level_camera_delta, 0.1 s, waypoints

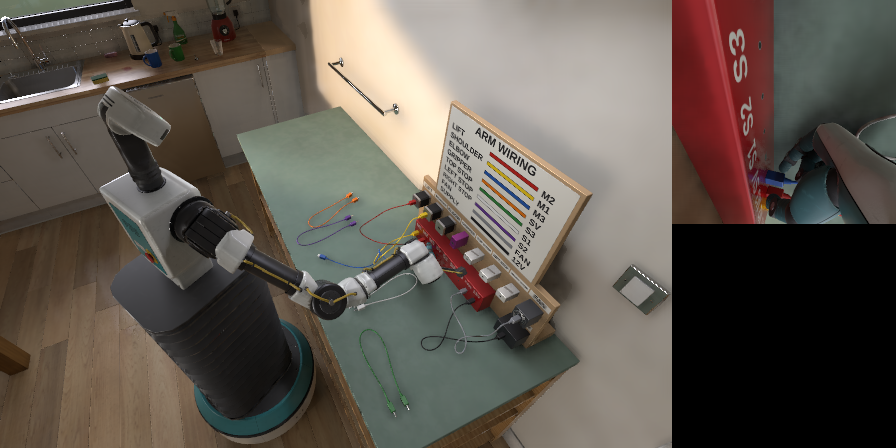R 260 989 805, 19 11 97, -5 99 -11, 15, tips 15 26 124, 15 68 125, 6 44 74, -10 41 65, -22 39 60. Base. Camera 1039, -5 72 69, 100 6 0

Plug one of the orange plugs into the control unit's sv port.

R493475481500500500499t501500500i500499500m499500500r500499501l500500500 B501501500
